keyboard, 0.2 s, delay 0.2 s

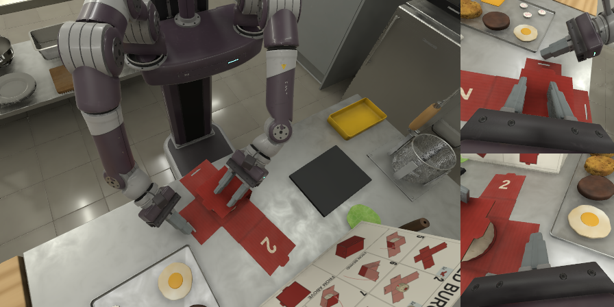R -75 685 174, 67 61 -43, -47 -10 -87, 0. L 28 632 251, -55 64 -54, -70 0 71, 39. Base. Camera 714, 5 85 52, 100 -6 0

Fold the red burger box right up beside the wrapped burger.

R> f3
